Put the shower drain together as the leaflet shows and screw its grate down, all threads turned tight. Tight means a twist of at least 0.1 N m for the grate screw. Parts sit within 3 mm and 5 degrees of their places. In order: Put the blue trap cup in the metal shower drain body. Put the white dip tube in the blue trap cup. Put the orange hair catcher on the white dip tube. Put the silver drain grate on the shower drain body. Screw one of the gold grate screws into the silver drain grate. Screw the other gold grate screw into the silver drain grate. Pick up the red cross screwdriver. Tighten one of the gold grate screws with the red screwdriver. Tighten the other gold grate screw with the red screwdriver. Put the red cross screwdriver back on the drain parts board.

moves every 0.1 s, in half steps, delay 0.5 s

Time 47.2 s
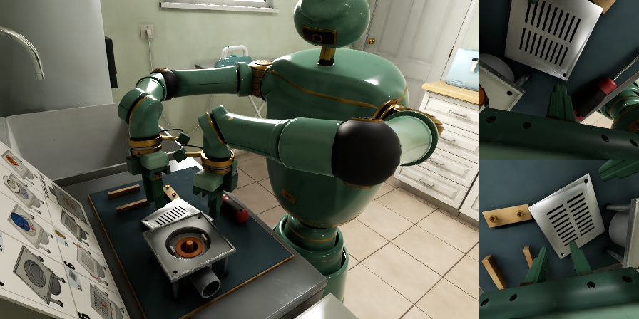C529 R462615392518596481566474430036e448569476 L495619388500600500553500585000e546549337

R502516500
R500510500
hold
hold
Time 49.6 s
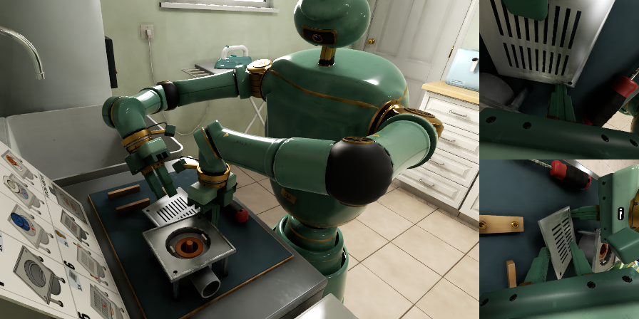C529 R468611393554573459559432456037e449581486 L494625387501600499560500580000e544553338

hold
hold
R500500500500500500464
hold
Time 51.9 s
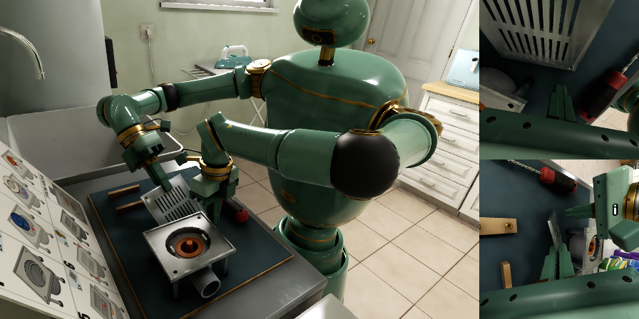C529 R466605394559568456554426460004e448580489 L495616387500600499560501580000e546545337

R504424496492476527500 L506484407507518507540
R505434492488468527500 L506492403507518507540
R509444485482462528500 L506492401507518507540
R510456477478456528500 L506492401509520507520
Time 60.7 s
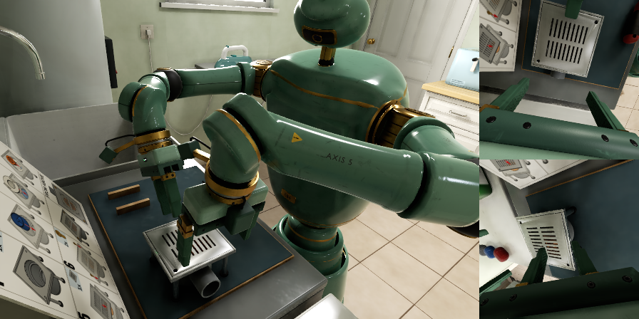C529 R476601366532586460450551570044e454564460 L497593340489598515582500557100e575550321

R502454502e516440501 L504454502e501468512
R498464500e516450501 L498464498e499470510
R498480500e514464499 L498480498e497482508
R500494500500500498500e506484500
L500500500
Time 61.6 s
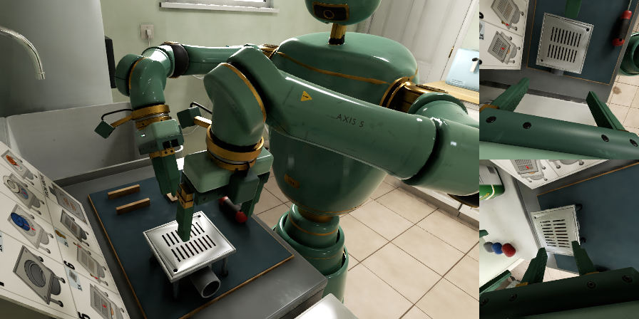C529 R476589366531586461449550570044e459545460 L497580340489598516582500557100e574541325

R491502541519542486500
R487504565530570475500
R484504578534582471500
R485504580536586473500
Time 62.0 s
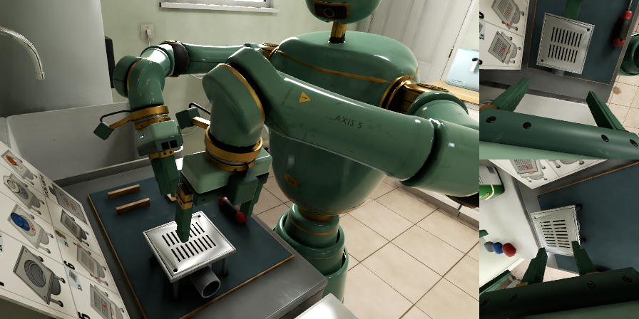C529 R476589366532586461450551570044e459545460 L497580340489598515582500557100e574541325

R485504580536588473500
R486504577534588475500
R485506580532590477500
R485506580530590477500
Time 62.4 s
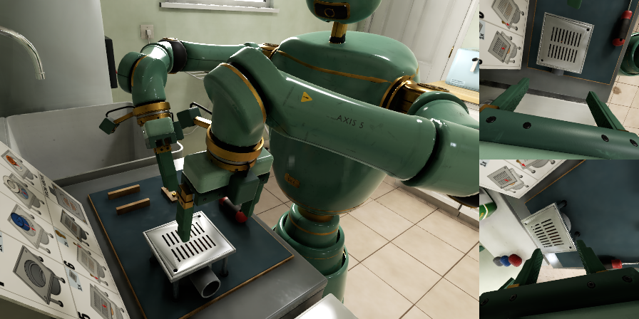C529 R473590376529589464486542590060e455544470 L497580340489598515582500557100e574541325

R485506582530592479500
R485504580529592482500 L497502512500490498460
R485504580529594482500 L485508539501466494500
R485504580527594484500 L472516569501442490500
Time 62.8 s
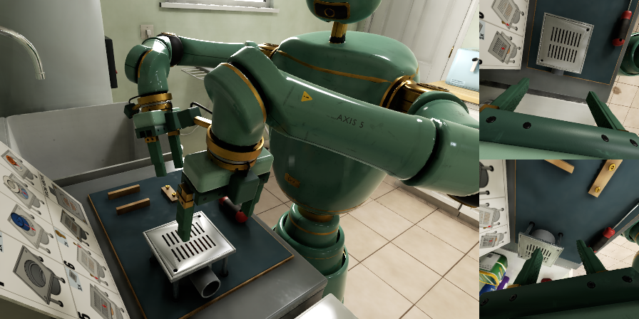C529 R470591392524592470551514585060e451543484 L497580340489598516582500557100e574542325

R485504580525594486500 L461522592501424486500
R485504580525594486500 L456524602501412486500
R485506580523594488500 L457524606501406488500
R485506580521594490500 L457524606501406488500
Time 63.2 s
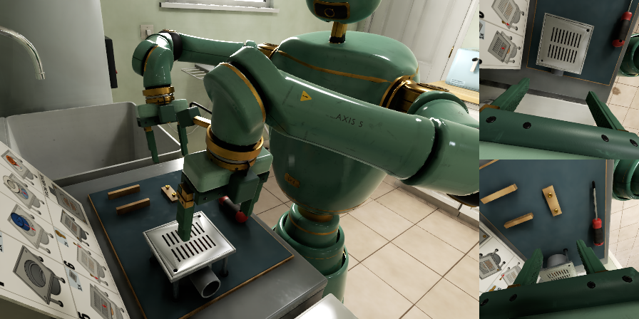C529 R466592410519595475594490532060e450543498 L496581341489598515578499563071e573541325

R485504580521596490500 L457524606501406490500
R484504578519596492500 L456524604499408492500
R485506580520598494500 L457524606497406492500
R485504580518596497500 L457524606497406492500
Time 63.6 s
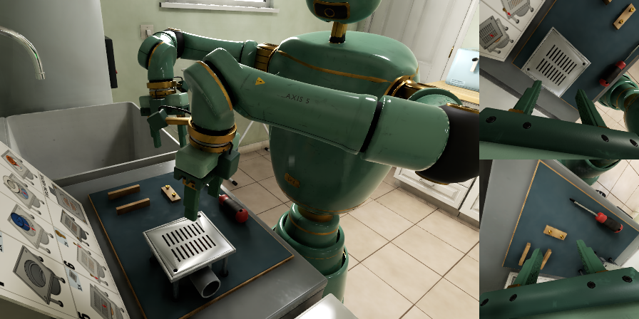C529 R462593427514597481590479461060e452544511 L488586361493599510530492595060e559534333

R484504578516596499500 L455524608498406494500
R484504578514596499500 L458530602498412496500
R484504578512596501500 L463550587496424498500e450522593
R486504577512596503500 L473564564496442500500e461556557
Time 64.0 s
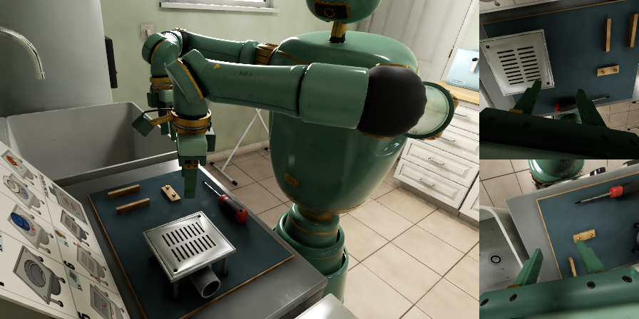C529 R459595444509599488539485409060e455545525 L479592384496600505460494592060e543527349

R486504573510594503500 L487564533498470500500e476560524
R489502559508576503500 L497550508
R495500533506540501500 L500526500502500502500
R499500508502512500500
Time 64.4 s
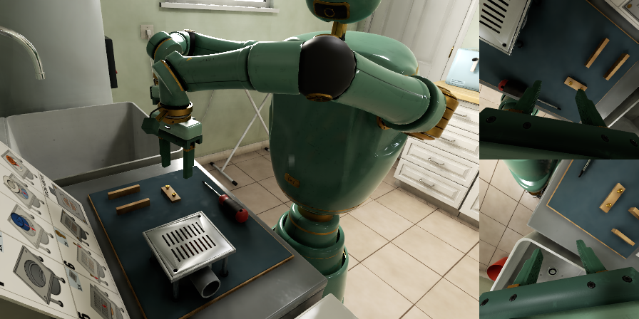C529 R455596461504600494468495405060e462547538 L470599406500600501411500547060e529527371

hold
hold
L502500502
hold
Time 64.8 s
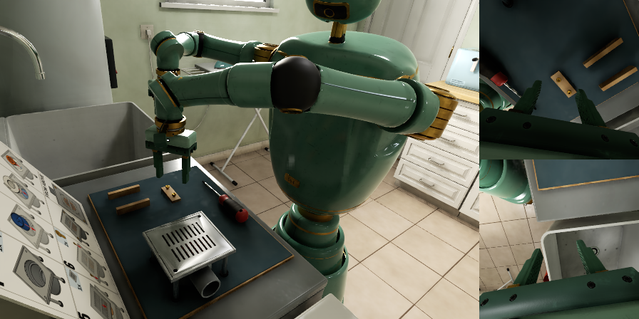C529 R452597475500600500419499441060e468548546 L467611413501600499404501528060e526536375

hold
hold
L502516502500500500464
L502532502
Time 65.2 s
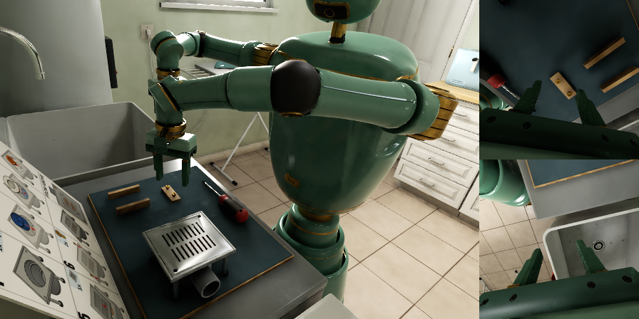C529 R452597475500600500418500443060e468548546 L467612412500600500404500528060e526536374

L502538502
L502534502
L502528500
L502520500
L500512500
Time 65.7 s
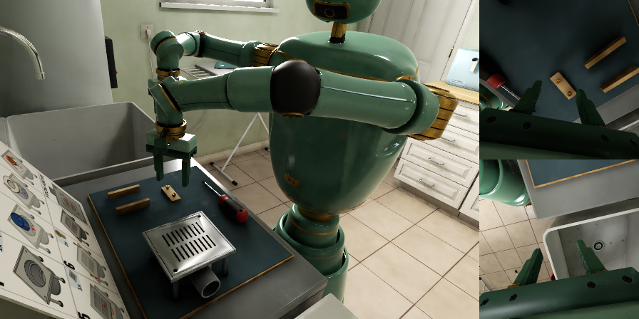C529 R452597475500600500418500443060e468548546 L467614413500600500404500528031e525539375

hold
hold
L502498500498500500476
hold
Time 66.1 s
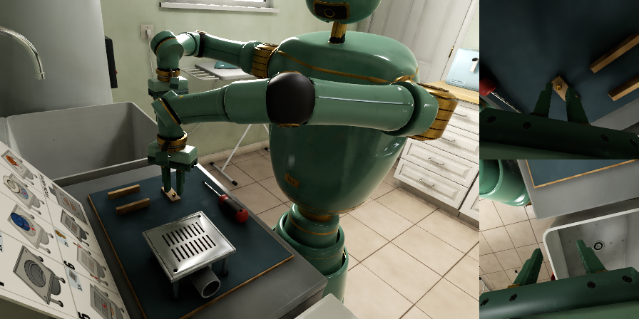C529 R452597475500600500418500443060e468548546 L467621413500600500404500528024e525543375

hold
hold
hold
hold
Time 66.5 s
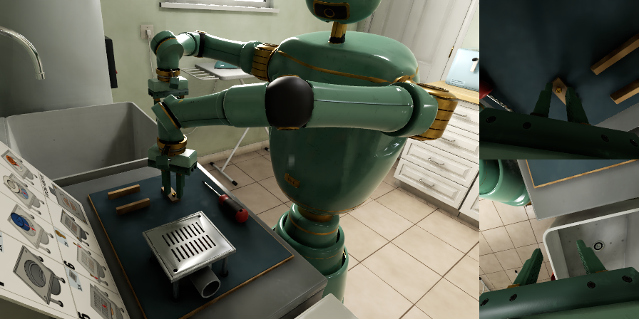C529 R452597475500600500418500443060e468548546 L467622413500600500404500528024e525543375

L500486500
L500470500
L502450500
L502432500502498500500
L503406492502496500500
L508394475500492500500
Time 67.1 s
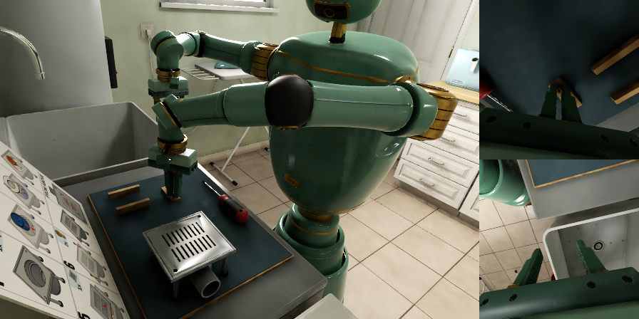C529 R452597475500600500418500443060e468548546 L467622413500600499404501528010e525542375

L517426434500482500500
L523470396500470500500
L526494375500464498500
L528500373500464498500
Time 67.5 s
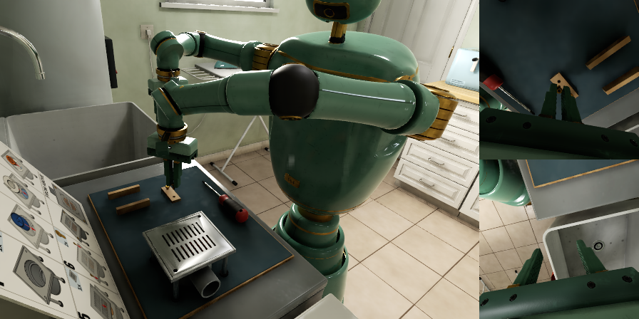C529 R452597475500600500418500443060e468548546 L467610413500600500404500527010e527533373

L530502375500464500500e547490434
L530502375500464500500e547492442
L528500375500462500500
L528502375500462500500
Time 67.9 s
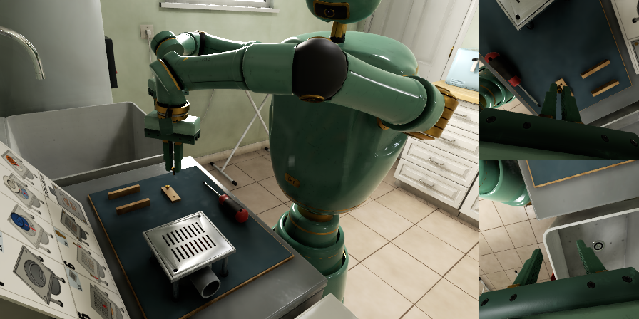C529 R452597475500600500418500443060e468548546 L471597396499600500401499511010e535526360

L528502375498464500500
L527504385498468498500
L519514420500476500500
L510526457500486500500
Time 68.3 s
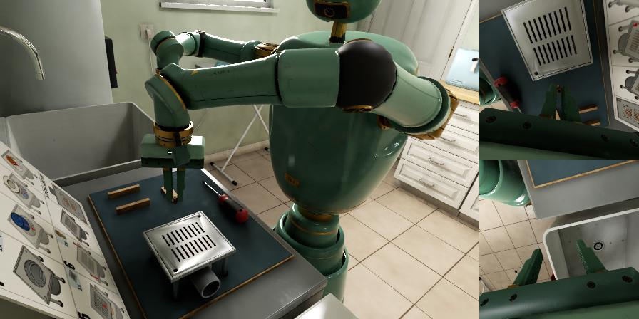C529 R452597475500600500418500443060e468548546 L476597369500600500401500484010e546525347

L505518484
L502506496
hold
hold
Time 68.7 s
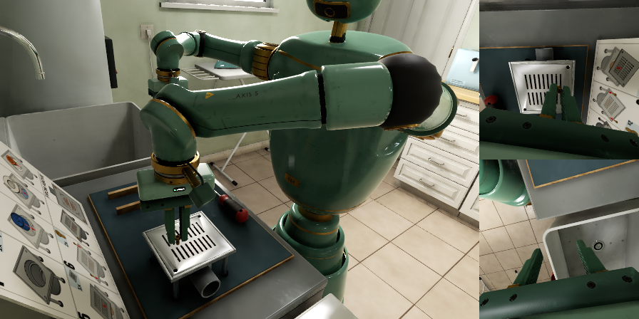C529 R452597475500600500418500443060e468548546 L482598343500600500409500459010e553527339

L494506502
L488514503
L490516503
L498514502
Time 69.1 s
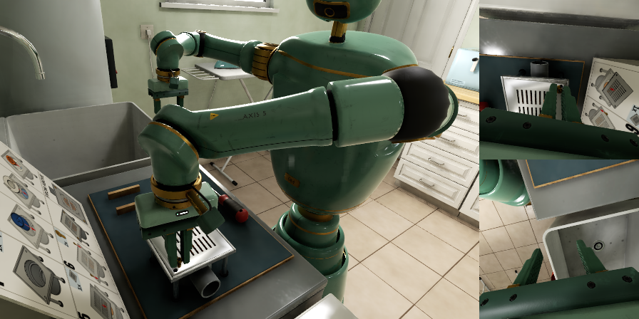C529 R452597475500600500418500443060e468548546 L482602339500600500410500456010e553529338

L502508500
hold
hold
hold
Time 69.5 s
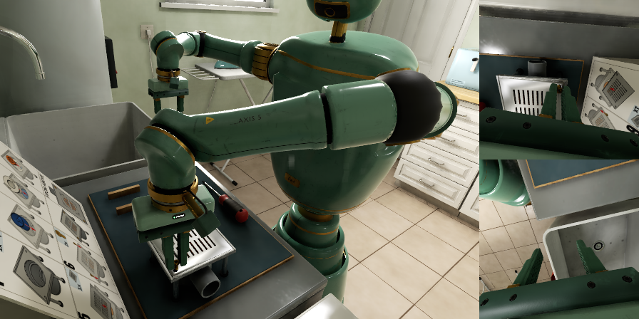C529 R452597475500600500418500443060e468548546 L481604340500600500410500456010e552531339

L500502500
L500506500
L500508502
L502508502500508500500
L502504500500544500500
L502504500500584498500
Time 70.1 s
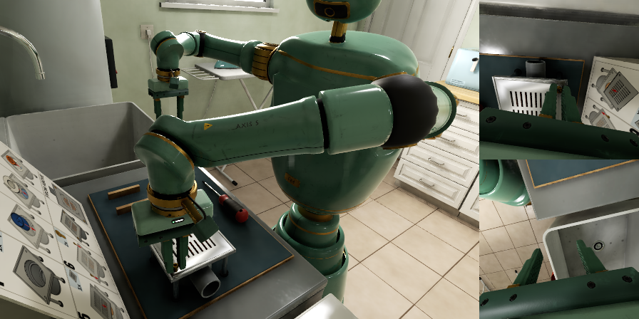C529 R452597475500600500418500443060e468548546 L481605340500600500410500456010e551532339

L502504500500606498500
L502504500500612498500e503522492
L502504500500612498500
L502504500500612498500
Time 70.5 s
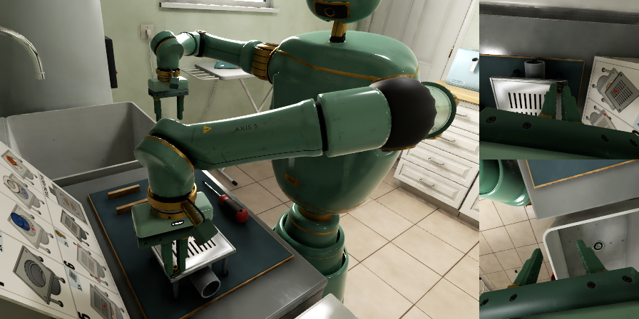C529 R452597475500600500418500443060e468548546 L481607340500600500408500462010e552533339

L502504500502612498500
L502504500502614498500
L502504500500614498500
L502504500500612498500
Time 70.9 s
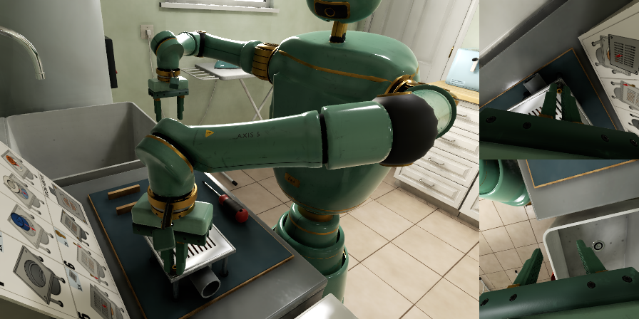C529 R452597475500600500418500443060e468548546 L481607340500600499407500537010e553538337

L502504500500612498500
L502504500500612498500e498518500
L502504500500612498500
L502504500500612498500
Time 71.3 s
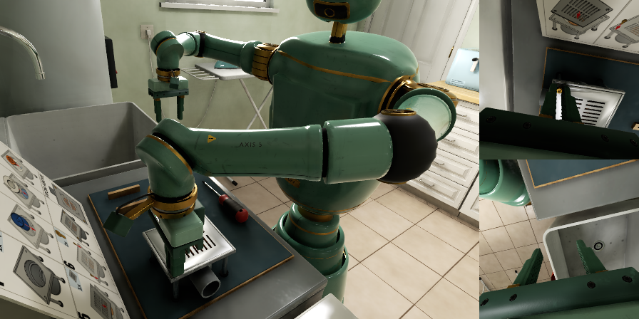C529 R452597475500600500418500443060e468548546 L481607340499600500466500594010e554544335

L502504500500614498500
L502504500500614498500
L502504500500612498500
L502504500500612498500
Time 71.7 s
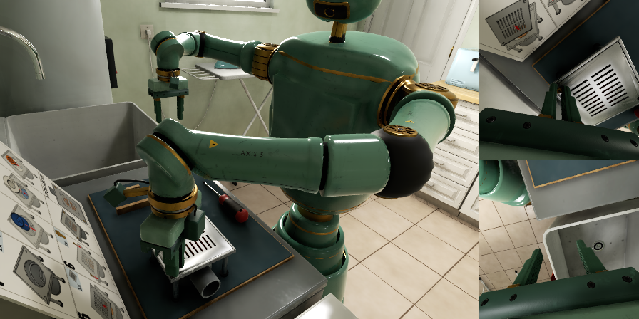C529 R452597475500600500418500443060e468548546 L481607340499600500546500589010e554548335

L502504500500612498500
L502504500500612498500
L502504500500612498500
L502504500500612498500
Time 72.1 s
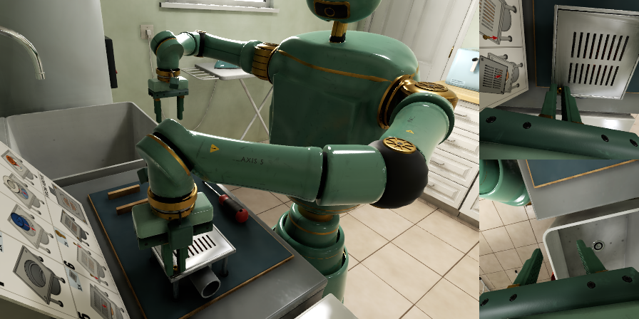C529 R452597475500600500418500443060e468548546 L481607340499600500597501525010e554554335

L502504500500612496500
L502504500500612496500
L502504500500612498500
L502504500500602498500
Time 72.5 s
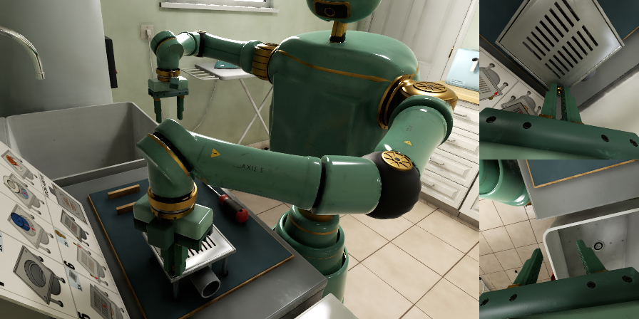C529 R452597475500600500418500443060e468548546 L481607340499600500584501445010e554558336

L502504500500564498500
L502504500500524500500
hold
hold
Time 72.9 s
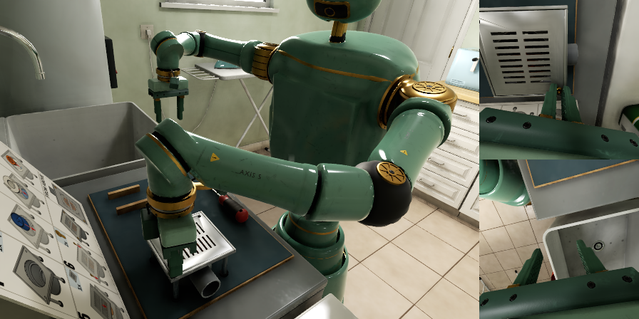C529 R452597475500600500418500443060e468548546 L480607340500600500516500401010e553563337

L502504498500500498510
L502504498500500498509
L502502500
L502500500500500500500
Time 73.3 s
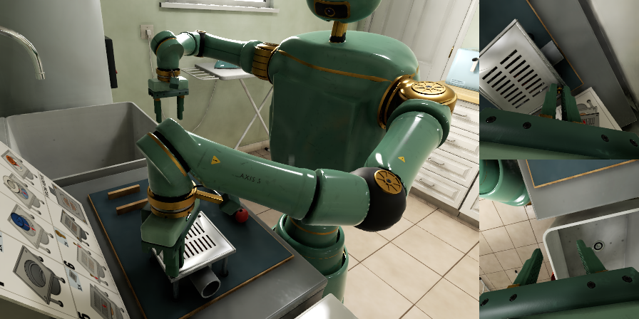C529 R452597475500600500418500443060e468548546 L480607340499600499477499403010e553564338

L502500500500494500500
L502500500500462502500
L500498500500426502500
L500496500500402502500
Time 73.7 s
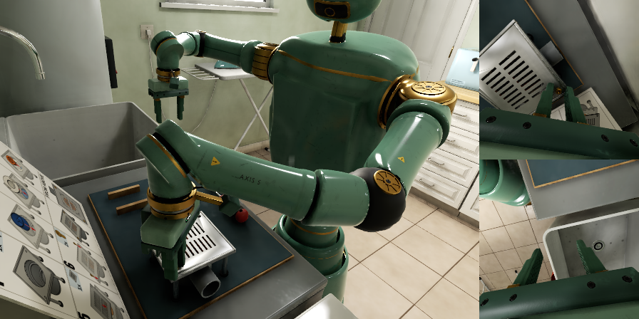C529 R452597475500600500418500443060e468548546 L481607340500600500477500403019e552564338

L500496500498392502500e501470492
L500496500498390502500
L502498500500390502500
L502500500500390502500
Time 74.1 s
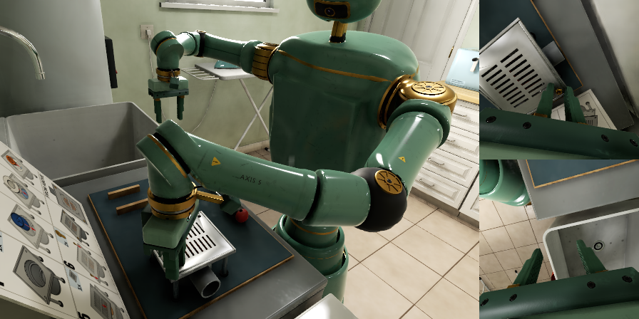C529 R452597475500600500418500443060e468548546 L481607340500600500496500400019e553563337

L500498502500390502500
L500498502500390502500
L502498500500390502500
L502498500500390502500
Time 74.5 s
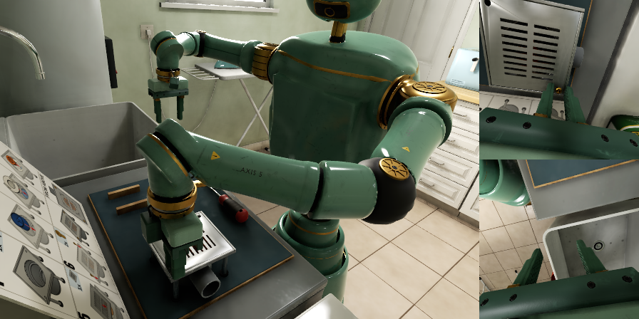C529 R452597475500600500418500443060e468548546 L481607340500600499569500428019e554558336

L500498500500388502500
L500498502500388502500
L500500502500390500500e498472502
L502498500500390500500
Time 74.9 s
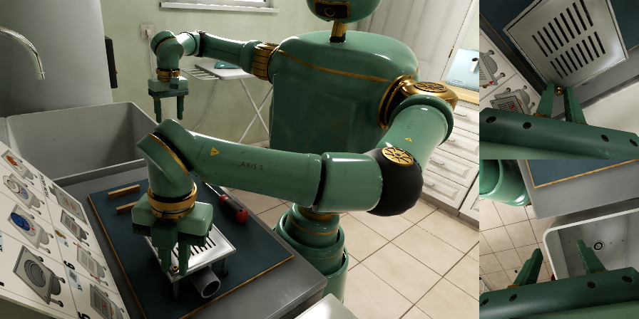C529 R452597475500600500418500443060e468548546 L481607340500600499600500502019e554554335

L502498500500390502500
L500498500500390502500
L500498502500390502500
L500498502500390502500
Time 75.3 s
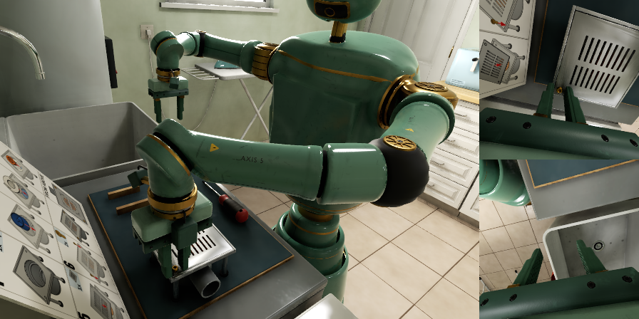C529 R452597475500600500418500443060e468548546 L481607340500600500565501576019e554549335

L502500500500390502500
L502498500500390502500e497470506
L502498502500390502500
L500498502500390502500
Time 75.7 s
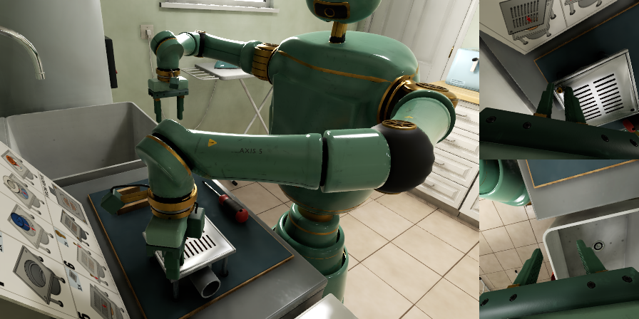C529 R452597475500600500418500443060e468548546 L481607340500600500488500599019e553544336

L500498502500390500500
L500498500500390500500
L502500500500392502500
L502500500500398502500e493472513
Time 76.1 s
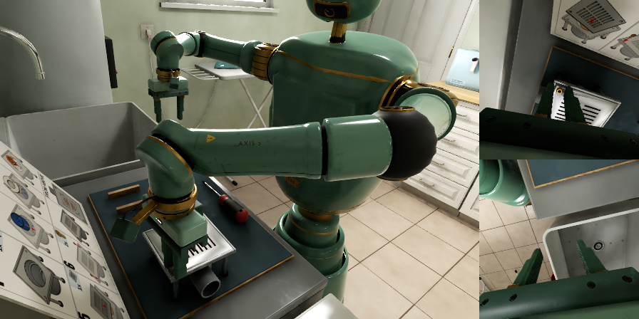C529 R452597475500600500418500443060e468548546 L481607340500600500419500558019e553538337

L500500500500410502500
L500498500498446500500
L502498502500482500481
hold
